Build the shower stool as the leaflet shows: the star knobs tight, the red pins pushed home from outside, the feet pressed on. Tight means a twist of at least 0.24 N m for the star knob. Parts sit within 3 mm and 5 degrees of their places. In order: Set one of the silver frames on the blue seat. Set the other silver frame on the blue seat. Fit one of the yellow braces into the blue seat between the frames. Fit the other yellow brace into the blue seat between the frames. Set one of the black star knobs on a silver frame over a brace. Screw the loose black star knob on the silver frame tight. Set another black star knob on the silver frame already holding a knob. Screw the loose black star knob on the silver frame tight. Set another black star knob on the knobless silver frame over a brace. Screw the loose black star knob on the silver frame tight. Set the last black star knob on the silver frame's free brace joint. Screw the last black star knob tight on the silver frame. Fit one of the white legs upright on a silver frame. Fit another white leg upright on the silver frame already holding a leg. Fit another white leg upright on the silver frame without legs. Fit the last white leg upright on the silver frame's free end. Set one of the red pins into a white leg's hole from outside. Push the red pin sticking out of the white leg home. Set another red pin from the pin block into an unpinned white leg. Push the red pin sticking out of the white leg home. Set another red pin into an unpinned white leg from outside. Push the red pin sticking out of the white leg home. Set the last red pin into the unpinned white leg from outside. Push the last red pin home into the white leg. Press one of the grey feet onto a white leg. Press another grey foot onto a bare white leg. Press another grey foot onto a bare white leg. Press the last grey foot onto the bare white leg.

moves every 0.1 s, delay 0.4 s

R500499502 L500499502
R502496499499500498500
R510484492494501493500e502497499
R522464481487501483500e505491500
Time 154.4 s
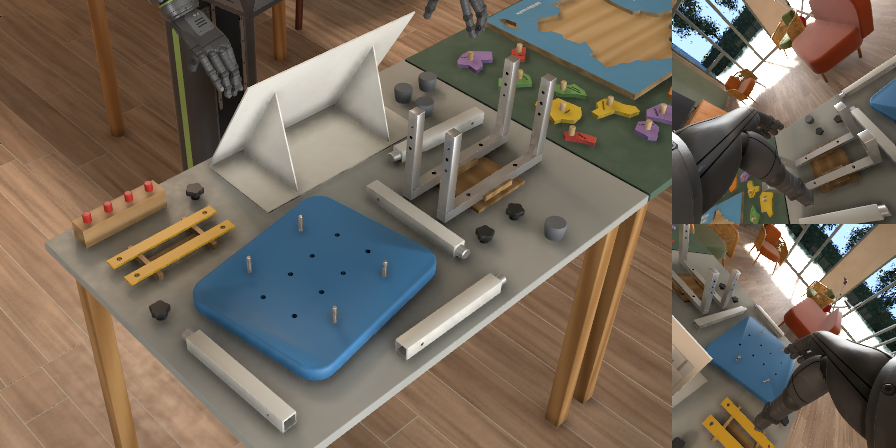C541 R451714593500600500580500440081t513490603i518589604m503590605r489590602l476588586e371675649 L553712637500600500420500561081t513510603i518411604m503410605r489410602l476412586e543661727

R534440471479501473500e508485502
R540419468473500466500e509483502
R538411472472500465500e510484501
R529419480475499469500e508486501
R518443490483499479500e506491500
R509469496491499488500
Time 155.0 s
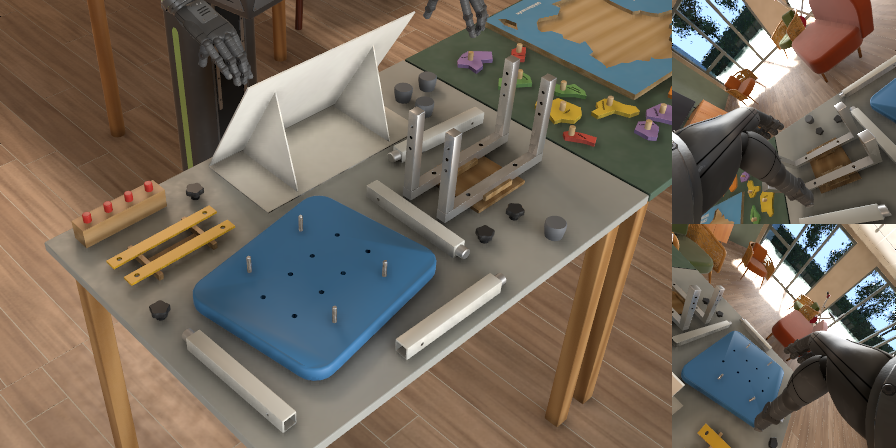C541 R458704587516598489578481440081t513490603i518589604m503590605r489590602l476588586e372672649 L553712637500600500420500561081t513510603i518411604m503410605r489410602l476412586e543661727

R503487500496500495500
hold
hold
hold
hold
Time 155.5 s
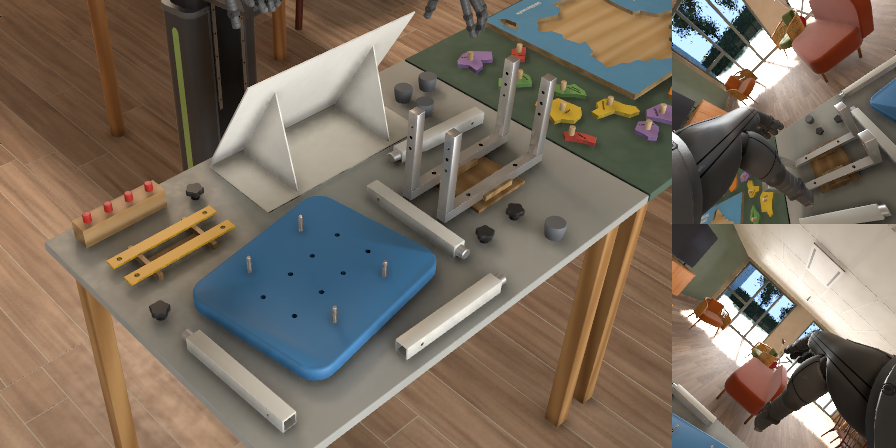C541 R470675577550578462562438453081t513490603i518589604m503590605r489590602l476588586e375667649 L553712637500600500420500561081t513510603i518411604m503410605r489410602l476412586e543661727

hold
R500499503
hold
R499498503
hold
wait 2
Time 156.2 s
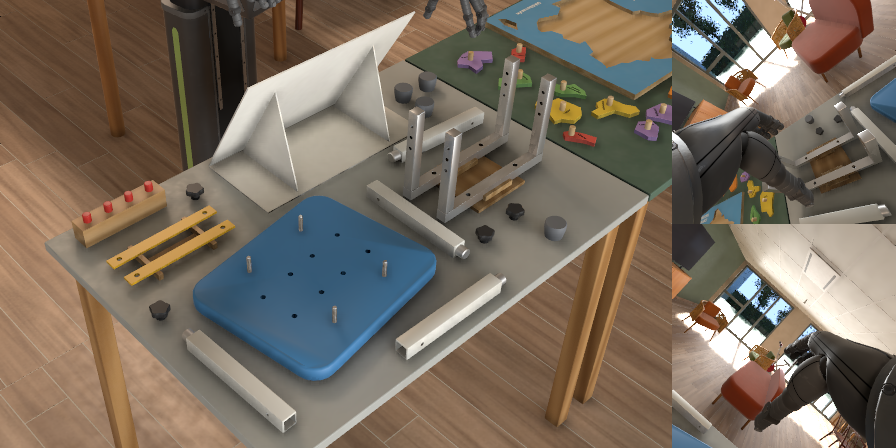C541 R471674577551577461561436454081t513490603i518589604m503590605r489590602l476588586e375667649 L553712637500600500420500561081t513510603i518411604m503410605r489410602l476412586e543661727

B500498499
B501490493
B502477484
L497500498 B503464475
B503454469
B503450466
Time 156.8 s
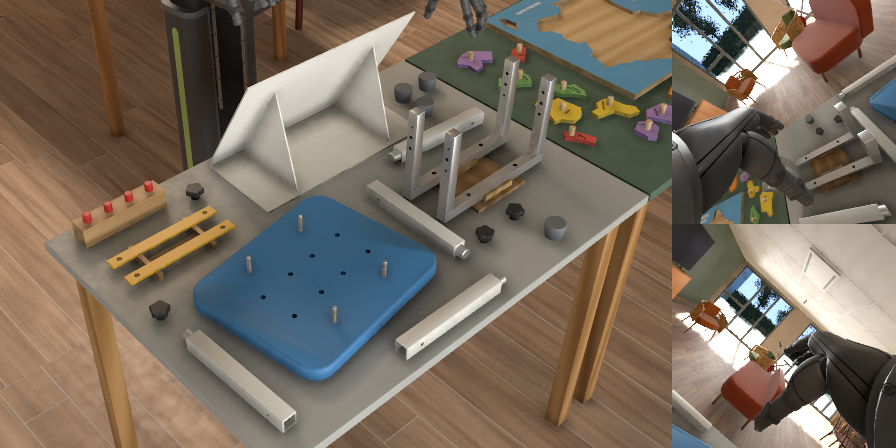C541 R470674578551577461561436454081t513490603i518589604m503590605r489590602l476588586e375667650 L553712637500600500421500561081t513510603i518411604m503410605r489410602l476412586e543661727

B503450466
R501498504 B503456470
B503466477
B502480486
B503493495
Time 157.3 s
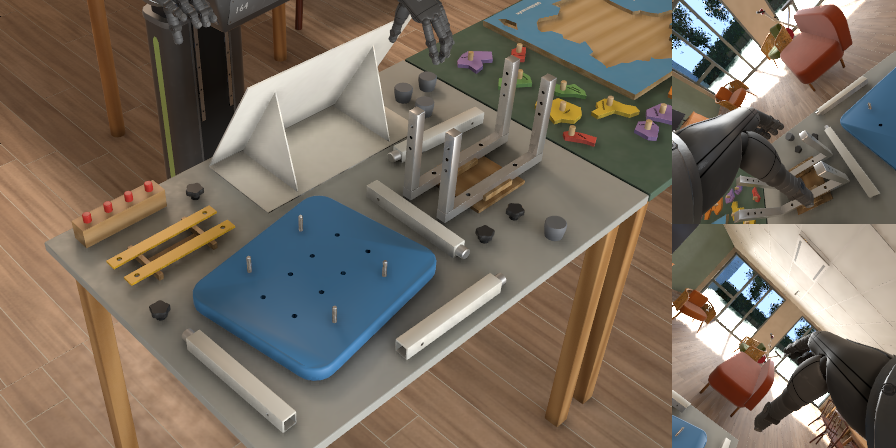C541 R449674563548577457557436449081t513490603i518589604m503590605r489590602l476588586e357667641 L535712615500600500426500567081t513510603i518411604m503410605r489410602l476412586e531661702

B511500500
B525501501
B538501500
B545500500
B547500500
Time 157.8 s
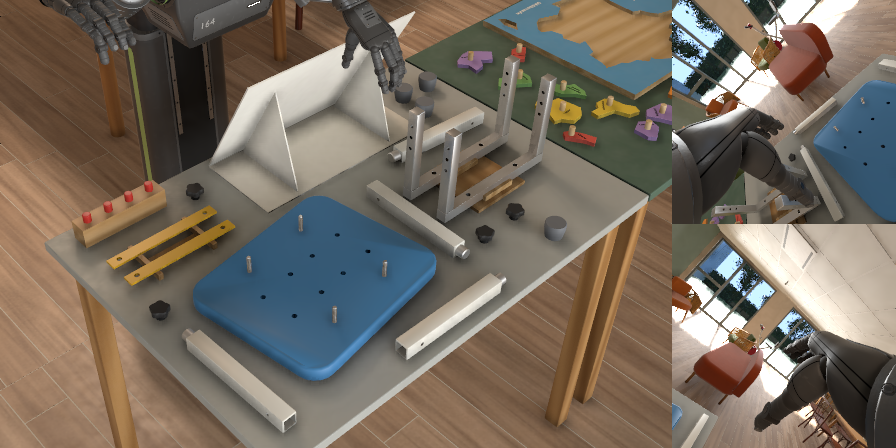C541 R424674548544577454553436444081t513490603i518589604m503590605r489590602l476588586e342666635 L514712593500600501431500573081t513510603i518411604m503410605r489410602l476412586e521661684

B541499500
B530500500
B515500500
hold
hold
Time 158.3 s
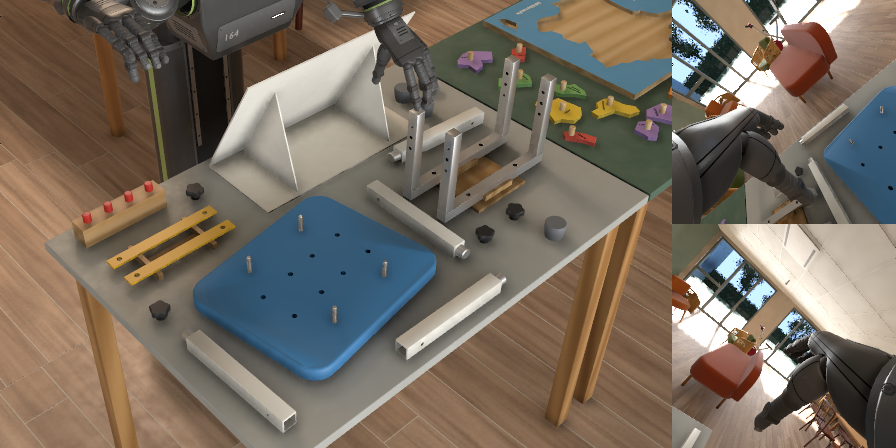C541 R436674536544577454553436444081t513490603i518589604m503590605r489590602l476588586e355667621 L527712581500600501431500573081t513510603i518411604m503410605r489410602l476412586e534661670

hold
hold
hold
hold
hold
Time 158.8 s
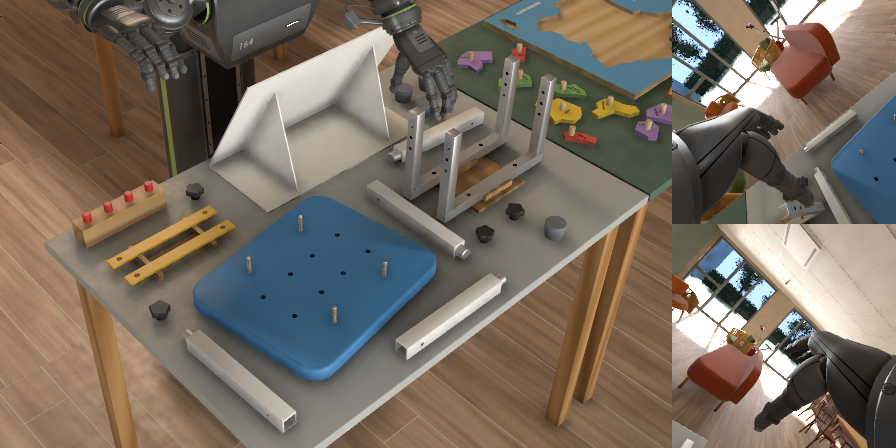C541 R443674529544577453553436444081t513490603i518589604m503590605r489590602l476588586e360667616 L534712574500600500431500573081t513510603i518411604m503410605r489410602l476412586e539661665

hold
hold
hold
hold
Lm500502500
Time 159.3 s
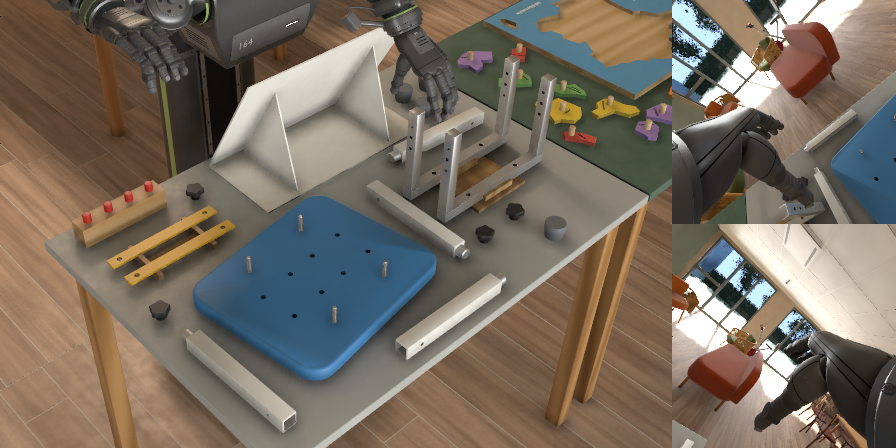C541 R443674529544577453553436444081t513490603i518589604m503590605r489590602l476588586e361667616 L534712574500600500431500573081t513510603i518411604m503410605r489410602l476412586e539661664

Li498500500m500517498r500511501l500503502
Li496500500m500540486r500539494l501520506
Li496500500m501547466r501551474l505547495
Li497500500m502533462r502540458l506551471
Lm502513472r502518462l504532461
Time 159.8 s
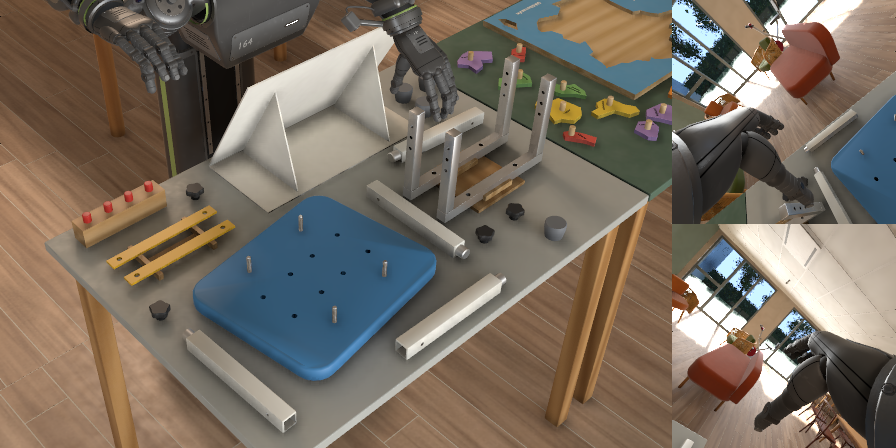C541 R443674529544577453553436444081t513490603i518589604m503590605r489590602l476588586e361666616 L534712574500600500431500573081t513510603i518411604m503411605r489410602l476412586e539661664

Lm501503488r500504479l501508470
Lr501501492l500500489
Lr500500498l500499496
Rm500498500 Lr500500499
Ri498500500m500483498r500489501l500497502
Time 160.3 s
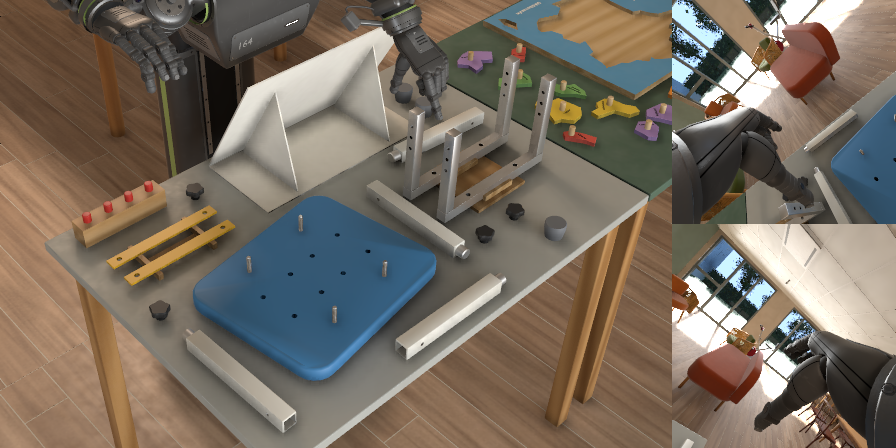C541 R443674529544577453553436444081t513490603i518589604m503590605r489590602l476588586e361666616 L534712574500600500431500573061t513510603i513411604m505462570r491465569l482466571e539661664

Ri496500500m500460486r500467495l501480506
Ri496500500m501453466r501449473l505453495
Ri497500500m502467462r502459457l506449471
Rm502487472r502479464l504468461
Rm501497488r501495482l501492470
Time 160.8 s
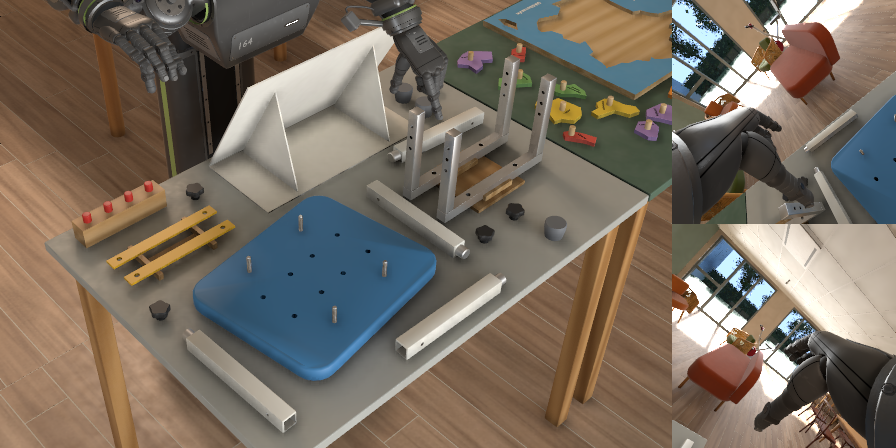C541 R443674529544577453553436444081t513490603i517589604m503584605r489587603l476587586e361666616 L534712574500600500431500573061t513511603i513411604m505464563r491466556l482467551e539661664

Rr500499495l500500489
Rr500500495l500501496 Lt500499500i500501500
Rr500501497 L505501507499500501500t500494501i500506501
Rr500500498 L512503514498500502500t500488501i500511501
Rr500500499 L524505525497500503500t500485501i500515501
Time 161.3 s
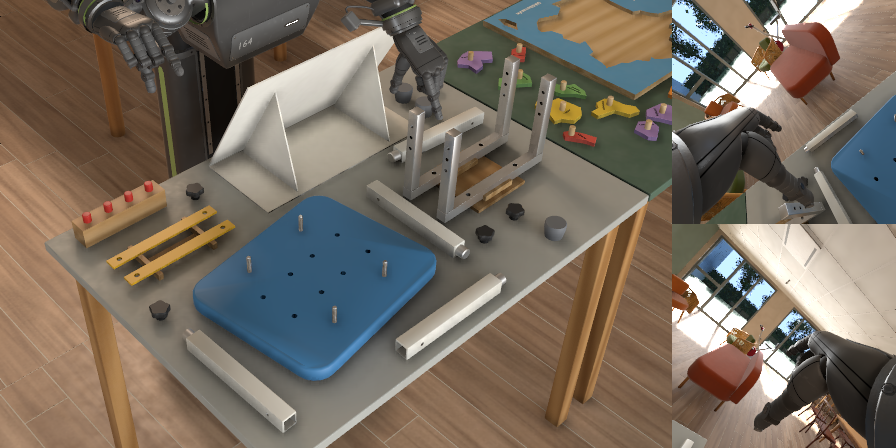C541 R443674529544577453553436444061t513489603i513589604m505537563r492534560l482532553e361666616 L534712574500600500431500573061t513511603i513411604m505464563r491466556l482467551e539661664

L535508535496500504500t500489501i500511501m500500499r500500499l501500499
L542510543495500505500t500499500i500501500e538503547
L545512547495500506500t500498500i500502500e538506553
L546512548495500506500t501481498i501518498l500500499e536510556
L546513548495500506500t500501500i499500500l500499500e534516557
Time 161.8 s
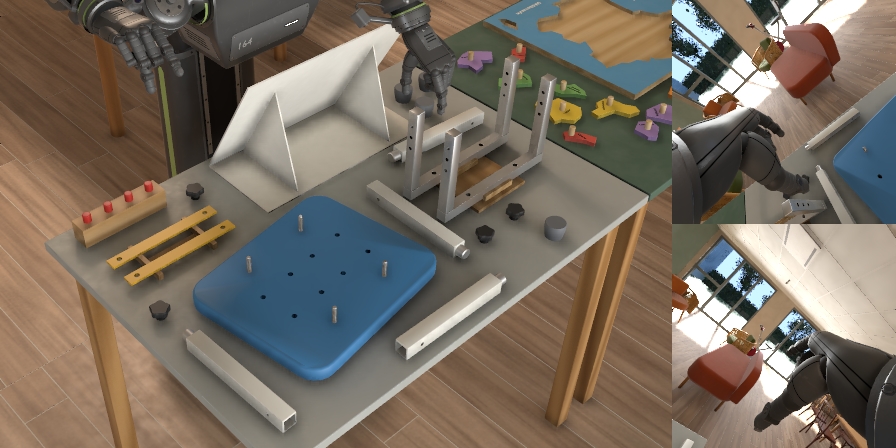C541 R443674529544577454553436444061t513489603i513589604m505536563r491534556l482533551e361666616 L537713577499600499431500573044t513499605i513423605m505464563r491466556l482467551e543661669

L547513548495500506500t499501500i499497500m500500501l500500501e531521558
L547513548495500506500t499507500l500500501e527524559
L547512548495501506500i500498500e523527559
L547513548495501506500e518529558
L547513548495500506500e514532556
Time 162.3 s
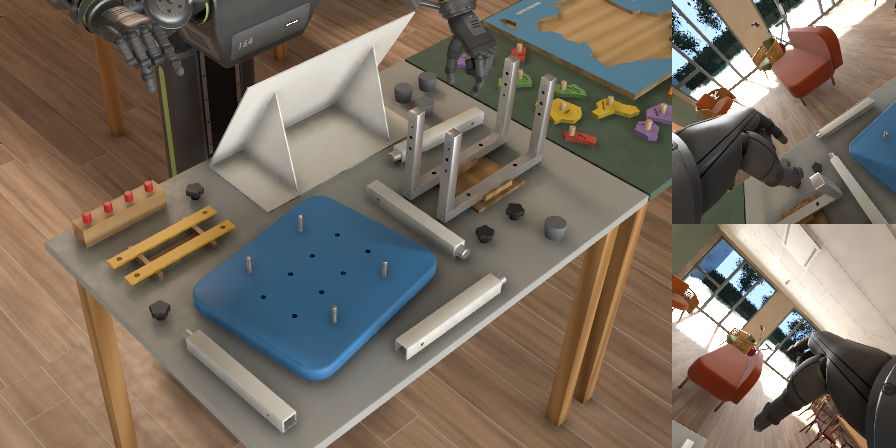C541 R443674529544577454553436444061t513489603i513589604m505536563r492534556l482533551e361667615 L557719598490599490431500573028t513489605i513433606m505464562r491466555l482467550e559664691

L547513548495500506500e509533554
L547513548495500506500e505533550
L547513548494500506500e501533547
L546513547494500506500e498531543
L545513546495500506500
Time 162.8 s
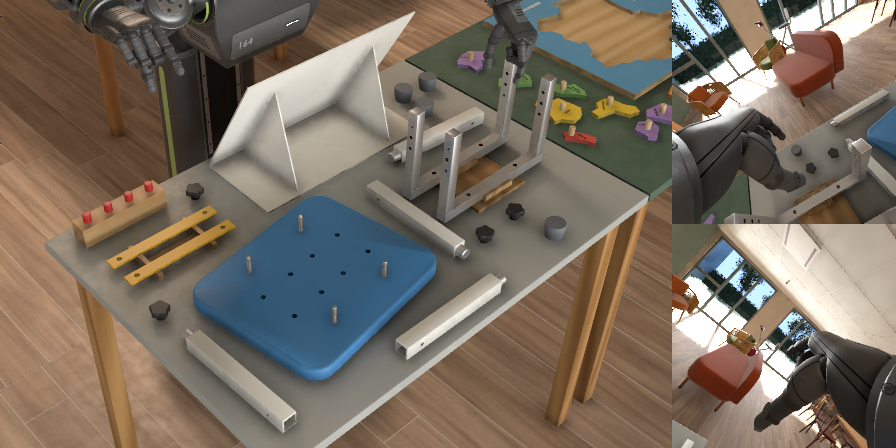C541 R443674529544577453553436444061t513489603i513589604m505536563r492534556l482533551e361667615 L577724618481596482432500573034t512493605i512428606m505464563r491466555l482467550e568676716

L540517541496500505500
L533521535496500504500
L522524524
L512523513
L504517505
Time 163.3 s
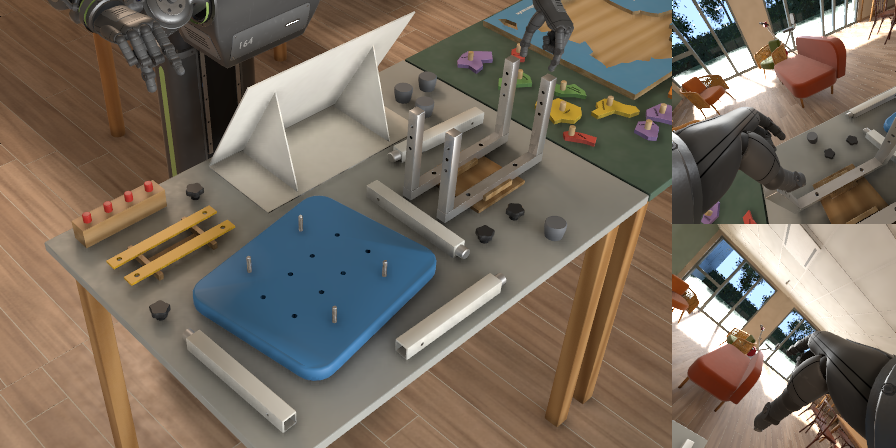C541 R444674529544577453553436444061t513489603i513589604m505536563r492534556l482533551e361667615 L596730637472592474432500573034t512493605i512428606m505464563r491466555l482467550e569690736

L500509501500500500500
hold
hold
hold
hold
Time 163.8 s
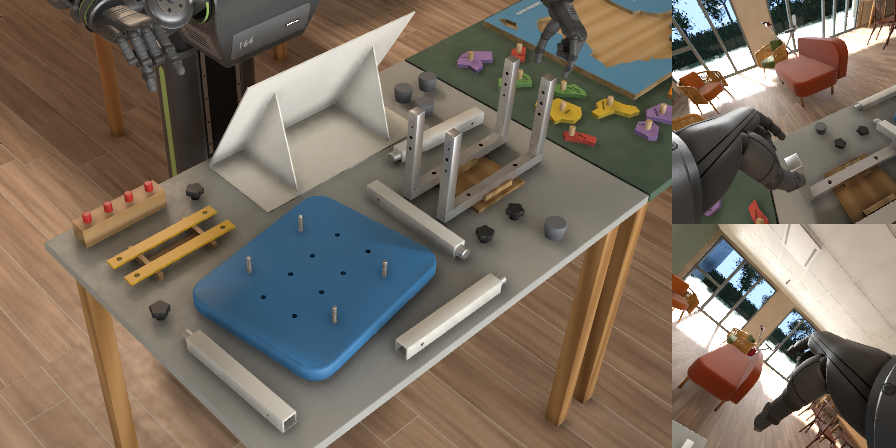C541 R444674529544577453553436444061t513489603i513589604m505536563r492534556l482533551e361667615 L604739645469591471432501574034t512493605i512428606m505464563r491466555l482467550e568697742

hold
hold
L498499501
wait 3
R505506506501496500500t500501500i500499500
R512514511503492501500t500506501i500494501
R521524518505487501500t500512501i500489501
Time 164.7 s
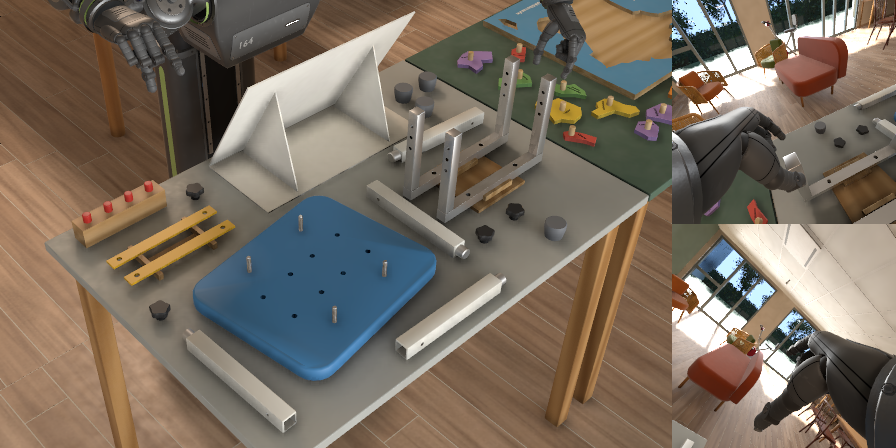C541 R444674529544577453553436444061t513489603i513589604m505536563r492534556l482533551e361667615 L603739645469591471432500573034t512493605i512428606m505464563r491466555l482467550e568697742

R528531523506483501500t500515501i500485501
R533537527507479502500t500508501i500491501m500500499l501500499
R535538529507478502500t501528498i502472498m500500498r500500498l501500498
R536539530507477502500t500503500i500498500m499500500r500500499l501500500
R537539530507478502500t501520497i501483497m500500499r500500499l500500499e508531467
R539538531506478502500t500490500i499511500m500500501r500500501l500500501e513530465
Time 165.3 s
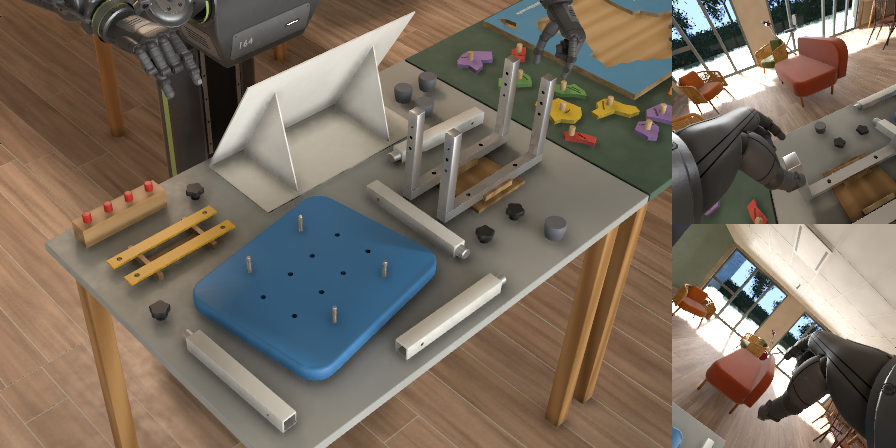C541 R450681534548579463560439449044t513501605i513577605m505536563r492534556l482533551e359673610 L603739645469591471432500573034t512493605i512428606m505464563r491466555l482467550e568697742

R542537532504478503500i499509500e517531463
R546534533501478505500t499488500
R548531533497479506500
R550526532493481506500e555581445
R552522530490482506500e567581450
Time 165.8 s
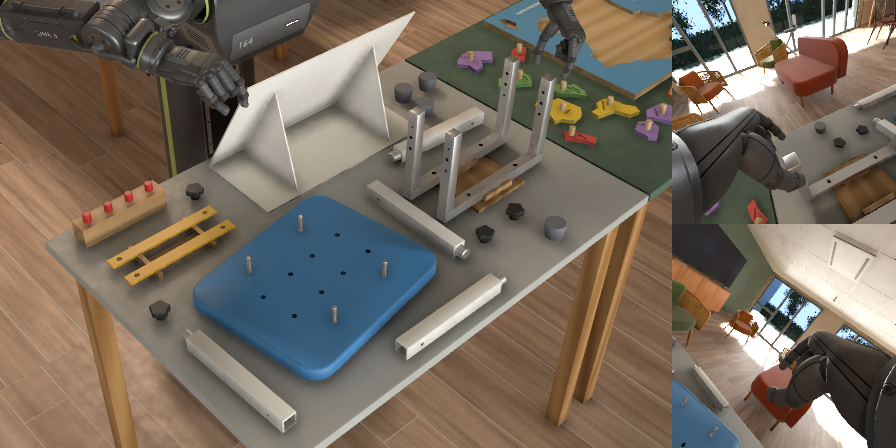C541 R465697547554583487576446465016t513519604i514559605m505536561r492534555l482533549e361688596 L603739645469591471432500573034t512493605i512428606m505464563r491466555l482467550e568697742

R555518531488483507500
R558516533486483508500
R559515534485484508500 L500499501
R558515534485484507500
R557516533485483507500
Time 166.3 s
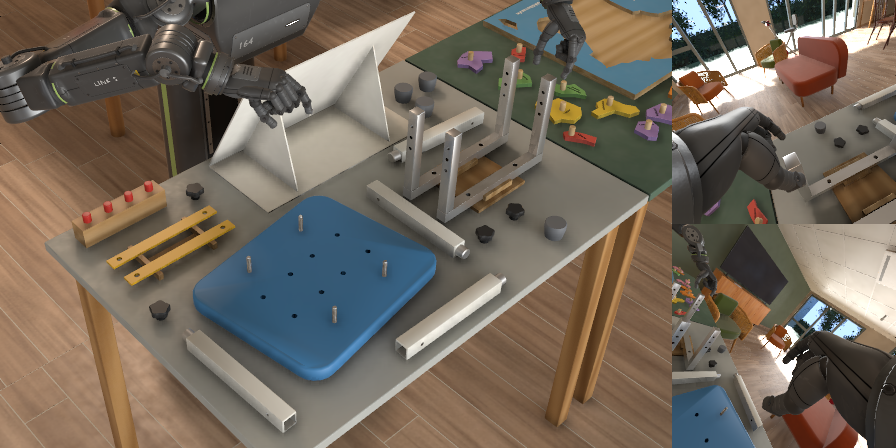C541 R486711561548588499587452493034t513507604i513571605m505536562r492534556l482533550e378714576 L603739645469591471432500573034t512493605i512428606m505464563r491466555l482467550e568697742

R556516533485483507500
R556517533485483507500e566495495
R556517533485484507500e562486498
R556517532485484507500
R555517532486484507500e562482507
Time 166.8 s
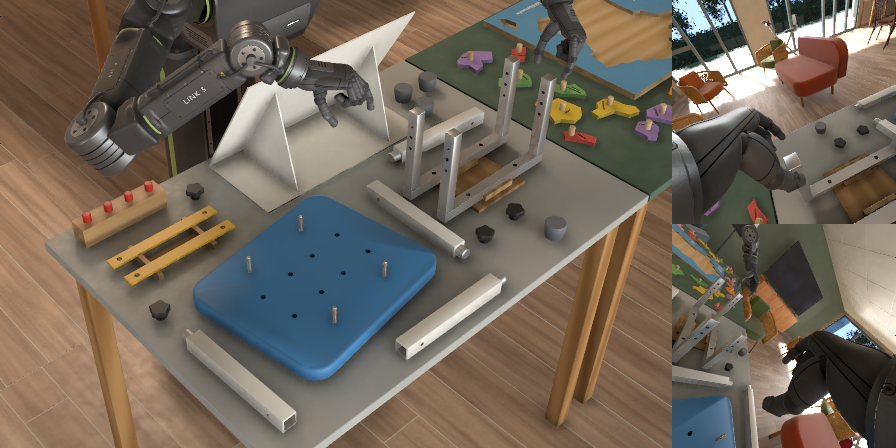C541 R510718575539592491590464523034t512507604i513571605m505536562r492534556l482533550e411727565 L603739645469591471432500573034t512493605i512428606m505464563r491466555l482467550e568697742

R554518531486484507500e560481511
R552518530487484507500e557482515
R545521526488486506500
R536524521491489505500
R522526513494493502500
